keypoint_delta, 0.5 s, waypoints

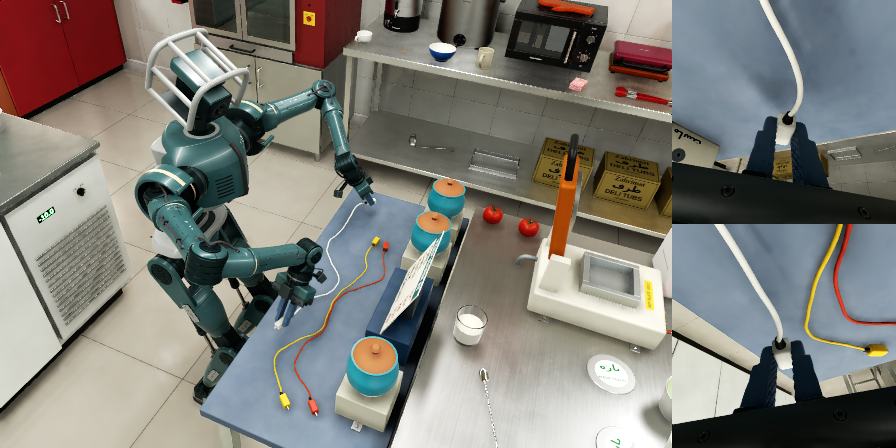R -100 1114 912, -31 86 -39, 77 -1 -63, 16. L 170 1130 1488, 46 87 19, -37 0 93, 16. Base. Camera 1183, 3 64 77, 100 -4 0

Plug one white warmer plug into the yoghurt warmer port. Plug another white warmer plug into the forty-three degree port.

R528445549573500453558501495 L584492487524501420490501447 B500500500
